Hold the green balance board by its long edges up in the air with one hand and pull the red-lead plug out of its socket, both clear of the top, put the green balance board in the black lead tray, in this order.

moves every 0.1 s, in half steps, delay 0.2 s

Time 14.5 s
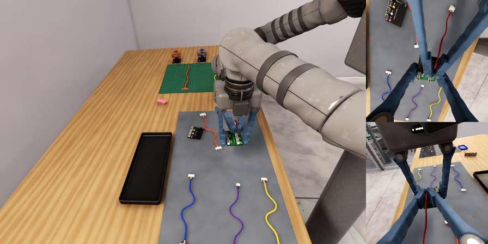C538 R529600367498536407400500502000e576581497 L526607364500600505600500498043e567548288

R500492500
L500502500
hold
hold
R499502506 L486500475
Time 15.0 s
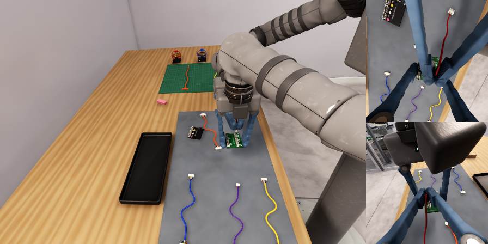C538 R529597367498536407400500502000e576581497 L526610364500600504600500498043e567549289

R500502510 L472500452502498500500
R500500512 L455498445504484503500
R502500511 L447498458504470503500
R500500510 L442498475503460505500
R501502508 L438500483505456505500
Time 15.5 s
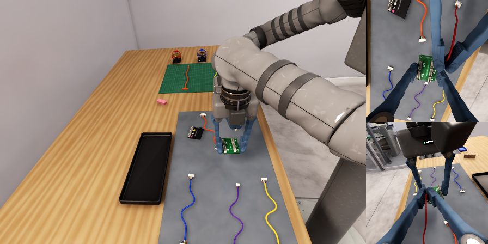C538 R529597368498536407400500502000e577580498 L521609357499600506600500504043e569549284

R501506504 L437498486505454505500
R500512498 L437498488505454505500
R499518494 L437498488505456507500
R499522492 L435498488505456507500e494516519
R500528490 L435500486505456507500
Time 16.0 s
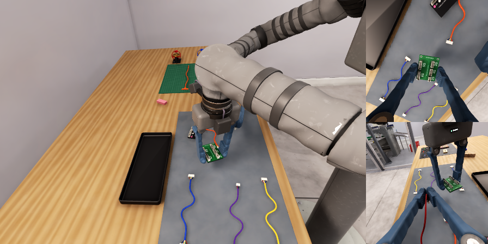C538 R529599369498536407400500502000e578581498 L506609353494599509591502541043e568550287

R500532488 L435498488505456505500
R499536486 L437500488505456505500
R499540484 L437498488505456505500
R499540484 L437498488505456507500
R501538484 L435498488505456507500
